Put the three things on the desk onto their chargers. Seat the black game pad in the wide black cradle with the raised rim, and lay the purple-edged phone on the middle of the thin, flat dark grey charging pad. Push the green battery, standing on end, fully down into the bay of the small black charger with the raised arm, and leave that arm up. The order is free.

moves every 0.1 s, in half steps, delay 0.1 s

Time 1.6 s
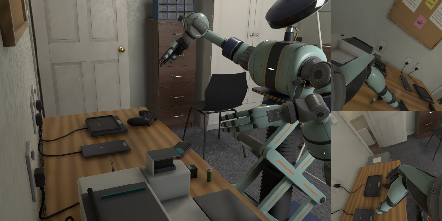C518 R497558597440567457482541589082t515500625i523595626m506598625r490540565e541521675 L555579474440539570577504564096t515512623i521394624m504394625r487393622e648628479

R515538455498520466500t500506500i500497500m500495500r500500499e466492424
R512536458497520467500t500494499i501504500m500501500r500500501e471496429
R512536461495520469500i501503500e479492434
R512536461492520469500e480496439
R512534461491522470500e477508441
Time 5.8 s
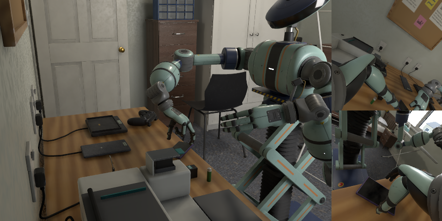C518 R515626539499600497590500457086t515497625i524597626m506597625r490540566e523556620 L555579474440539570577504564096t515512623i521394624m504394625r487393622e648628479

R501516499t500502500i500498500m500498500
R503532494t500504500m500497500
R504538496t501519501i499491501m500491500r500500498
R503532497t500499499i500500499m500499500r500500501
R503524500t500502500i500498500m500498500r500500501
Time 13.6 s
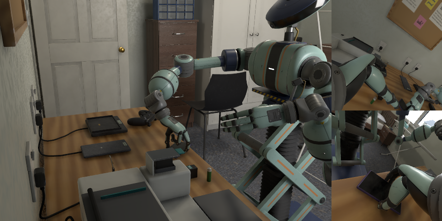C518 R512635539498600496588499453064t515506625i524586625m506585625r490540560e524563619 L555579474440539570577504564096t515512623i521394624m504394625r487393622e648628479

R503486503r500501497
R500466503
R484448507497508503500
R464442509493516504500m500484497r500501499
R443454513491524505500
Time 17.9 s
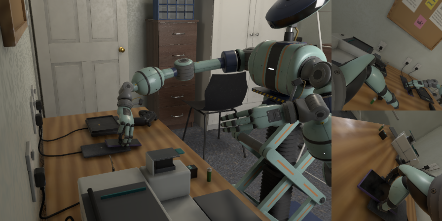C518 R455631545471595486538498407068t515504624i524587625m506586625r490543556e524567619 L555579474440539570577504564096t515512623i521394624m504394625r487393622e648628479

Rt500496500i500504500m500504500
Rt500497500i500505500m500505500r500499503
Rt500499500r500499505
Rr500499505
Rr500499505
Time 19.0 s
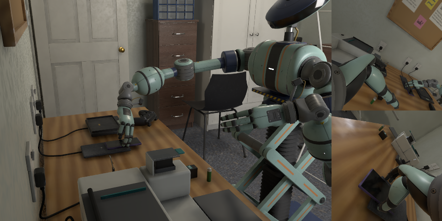C518 R455630545471595486538498407075t515502624i524592625m506592625r490540565e524567619 L555579474440539570577504564096t515512623i521394624m504394625r487393622e648628479

R525484512497502503500t500503500i500496500m500497500
R531482515497504506500t500506500i500493500m500493500
R536484518494506508500t500509500i500490500m500490500 L503498503
R542490518491508511500t500511500i500490500m500489500
R546494519490510512500t500511500i500489500m500489500e499484554
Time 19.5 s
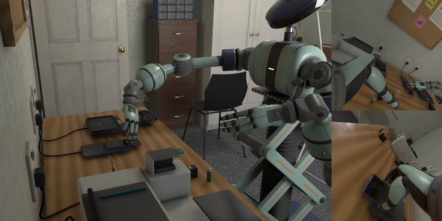C518 R461628547466593484535496406059t515509625i524583625m506583626r490540566e522561638 L555579474440539570577504564096t515512623i521394624m504394625r487393622e648628479

R549496520490510512500t500509500i500495500m500495500e503482550
R548494518490510512500t500503500i500495500m500495500
R545496518491510511500t500503500
R536498512493506510500m500497499
R528508509494504506500t501512498i499494499m500494498r500501498
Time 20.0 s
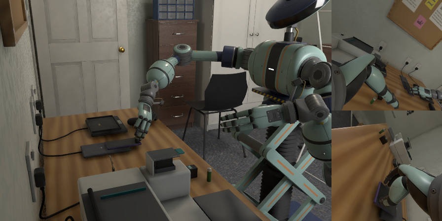C518 R472627552454587480526491404040t515519625i524573625m506573625r490540566e524551651 L555579474440539570577504564096t515512623i521394624m504394625r487393622e648628479

R518514505t500501500i500499500m500499500r500500501
R511514503i500502500m500502501r500500501
R508510500
hold
hold
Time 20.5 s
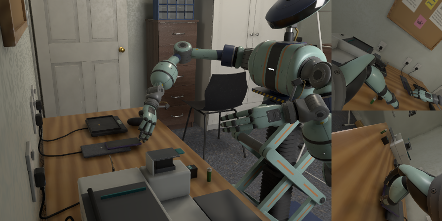C518 R475630553453586479525490404037t515521624i524573625m506573625r490540566e524551651 L555579474440539570577504564096t515512623i521394624m504394625r487393622e648628479

hold
R492498494501498501500
R479500490
R472500488
R468498487
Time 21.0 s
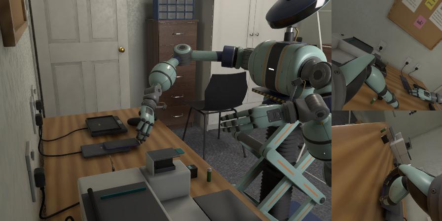C518 R471631551453586479526490404038t515521625i524574625m506573625r490540566e524554650 L555579474440539570577504564096t515512623i521394624m504394625r487393622e648628479

R469498485
R475500488
R486502494
hold
hold
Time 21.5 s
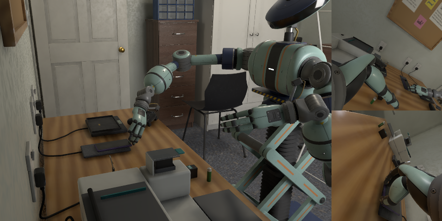C518 R464631548453586478526490404038t515521625i524574625m506573625r490540566e523561645 L555579474440539570577504564096t515512623i521394624m504394625r487393622e648628479

hold
hold
R493494496
R480492491500504500500
R475494488
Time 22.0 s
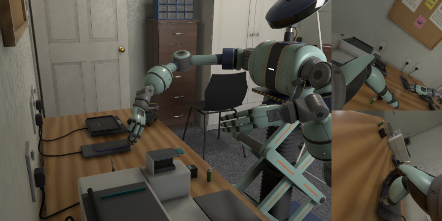C518 R462631547453586479525490404038t515521625i524574625m506573625r490540566e523562643 L555579474440539570577504564096t515512623i521394624m504394625r487393622e648628479

R475496488500504500500
R478496488
R480496491500504503500
R485496493
R487498495
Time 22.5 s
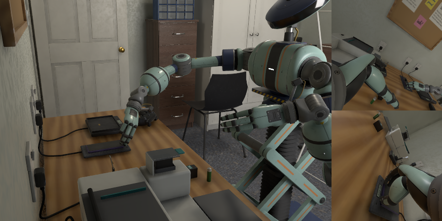C518 R455630545452585480523490403038t515520625i524574625m506573625r490540566e522564638 L555579474440539570577504564096t515512623i521394624m504394625r487393622e648628479

R496498498500500500500
hold
hold
R504478502i500499501
R504460504500498500500
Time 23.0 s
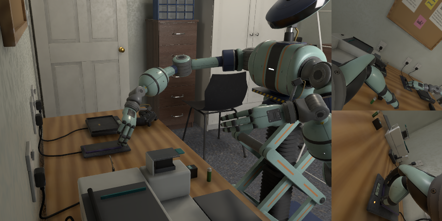C518 R454629544452586480523490403038t515521625i524574625m506573625r490540566e522565636 L555579474440539570577504564096t515512623i521394624m504394625r487393622e648628479

R509440521503492497500
R515436544506484492500
R520442564507476487500i500500499
R522458575507470485500
R524472580509468483500
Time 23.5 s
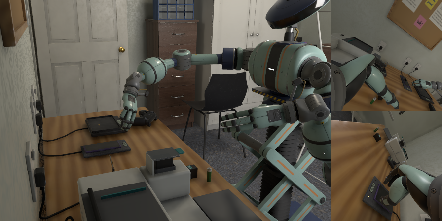C518 R456617554461589478535492407038t515520625i524572625m506573625r490540566e522559642 L555579474440539570577504564096t515512623i521394624m504394625r487393622e648628479

R525478581510466485500i500501500
R525482581513466485500
R528486581513468485500
R528490581514468486500
R528492581516468488500
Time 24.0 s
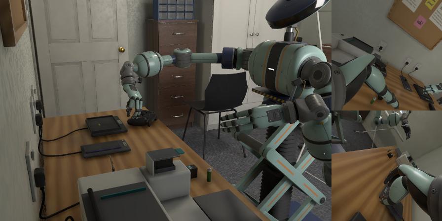C518 R462612575480596478561494421038t515520625i524573625m506573625r490540566e523558648 L555579474440539570577504564096t515512623i521394624m504394625r487393622e648628479

R528494581516468488500
R529496583516468488500
R531498581517468489500
R532500583519468491500
R533504584520466492500
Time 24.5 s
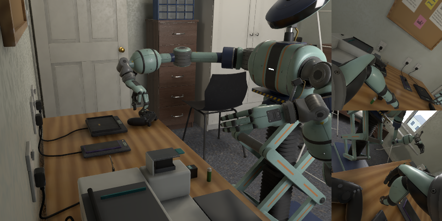C518 R469611597495599488581497441038t515520625i524573625m506573625r490540566e523556648 L555579474440539570577504564096t515512623i521394624m504394625r487393622e648628479

R533506584520468492500
R531512584519470493500
R529516580517472495500
R527520563514480497500
R520518541507488499500
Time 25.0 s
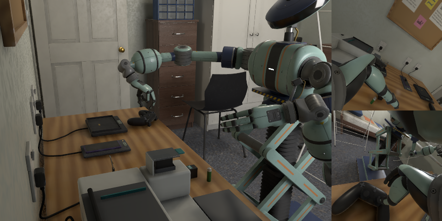C518 R475615619502600504594499465038t515520625i524573625m506573625r490540566e524555653 L555579474440539570577504564096t515512623i521394624m504394625r487393622e648628479

R512512522504494499500
hold
hold
hold
hold
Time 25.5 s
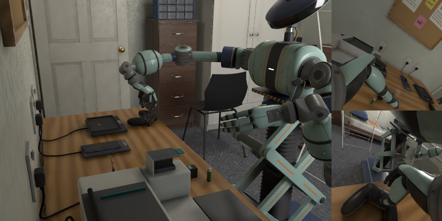C518 R476617622502600506595500469038t515520625i524573625m506573625r490540566e525556656 L555579474440539570577504564096t515512623i521394624m504394625r487393622e648628479

Rt500496500i500505501m500502500r500500501
Rt500487501i499514502m500510501r500498513
Rt500476501i498525501m499520502r498511539
Rt500474498i498524498m498526500r497547553
Rt500481497m498522498r497564538
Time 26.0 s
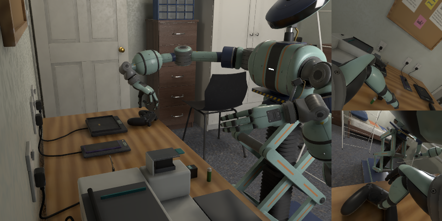C518 R476617622502600506595500469076t515501626i522595627m506589627r489543596e525556656 L555579474440539570577504564096t515512623i521394624m504394625r487393622e648628479

Ri499507498r500546514
Rr501520499
Rr500510498
Rt500502500i500499500m500497500r500502499
R507506502t500506501i500495500m500494500r500496499
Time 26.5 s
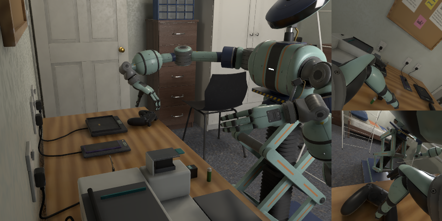C518 R476617622502600506595500469096t515489623i521603625m504605625r488604622e525556656 L555579474440539570577504564096t515512623i521394624m504394625r487393622e648628479

R508518500t500509501i500492500m500491500r500491500
R507530499500498500500t500508501i500493499m500490500r500490500
R506536500t500506500m500494500r500495500
R507538502t500505500i500500499m500494500r500496500
R508534503t500502500i501500500m500499500
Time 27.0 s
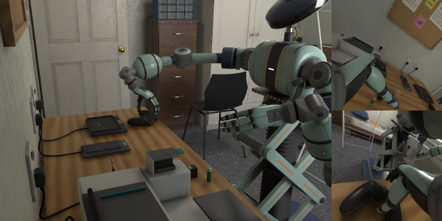C518 R476624622503600506595499469079t515499624i521592625m504594625r488592622e524559654 L555579474440539570577504564096t515512623i521394624m504394625r487393622e648628479

R508530503t500505500i500496500m500498500
R507524502t500502500i500498500
R508518500t500505500i500498500m500498500
R508512500t500500501i500501500
R507506502t500499500
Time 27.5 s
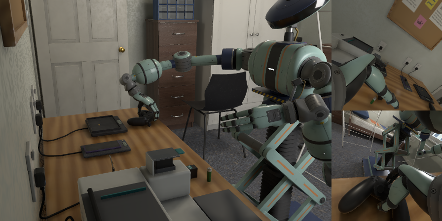C518 R476631622503600506595499470071t515505624i521590625m504591625r488591622e524563653 L555579474440539570577504564096t515512623i521394624m504394625r487393622e648628479

hold
hold
Rt500501500i500498500m500498500r500499500
Rt500504500i500494500m500495500r500495500
Rt500508500i500491500m500492500r500492500
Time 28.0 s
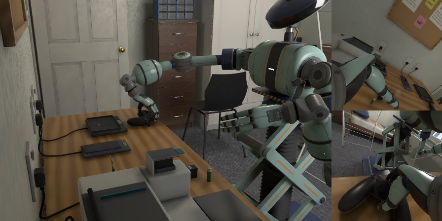C518 R476632622502600506595500469069t515504624i521588625m504588625r488589622e524564653 L555579474440539570577504564096t515512623i521394624m504394625r487393622e648628479

Rt500510500i500490500m500490500r500490500
Rt500511500i500490500m500489500r500489500
Rt500501500i500501500r500489500
Rt500505500i500499500m500501500r500499500
Rt500513499i500496499m500502499r500499500
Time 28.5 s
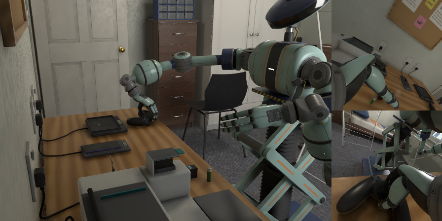C518 R476632622502600506595500470057t516508625i521581625m504578625r487577622e524564653 L555579474440539570577504564096t515512623i521394624m504394625r487393622e648628479

Rt500519498i500492499m500501499
Rt500515498m500498499
Rt500516498i500490499m500495499r500498499
hold
Rm500495500
